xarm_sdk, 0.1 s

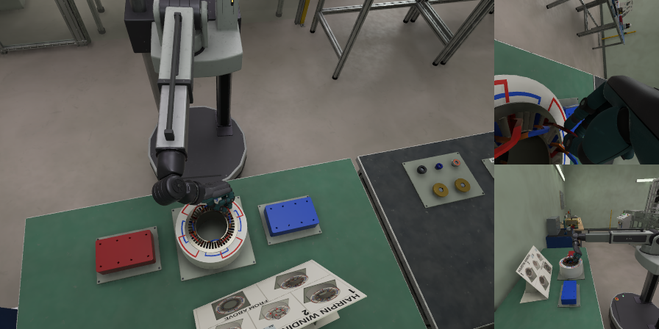R 709 98 156, 39 39 -83, -71 70 -1, 1, tips 15 38 122, 24 54 121, 5 54 123, -8 29 70, -16 29 61. Base. Camera 1055 54 1081, -46 12 -88, 12 99 7
arm.set_servo_cartesian([709.0, 98.2, 156.0, -179.3, 33.7, -134.1])
arm.set_gripper_position(10)
arm.move_thumb(14.9, 37.8, 121.8)
arm.move_index(24.0, 54.2, 120.8)
arm.move_middle(5.2, 53.6, 122.5)
arm.move_ring(-8.4, 28.7, 70.5)
arm.move_little(-16.2, 29.1, 61.1)
base.move(0.0, 0.0, 0.0)

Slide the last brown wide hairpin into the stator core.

arm.set_servo_cartesian([708.9, 97.9, 161.4, -179.3, 33.7, -134.1])
arm.set_gripper_position(36)
arm.move_thumb(14.9, 35.8, 121.8)
arm.move_index(24.0, 56.2, 121.8)
arm.move_middle(5.2, 55.6, 122.6)
arm.move_ring(-8.5, 28.7, 69.4)
arm.move_little(-15.5, 29.3, 61.8)
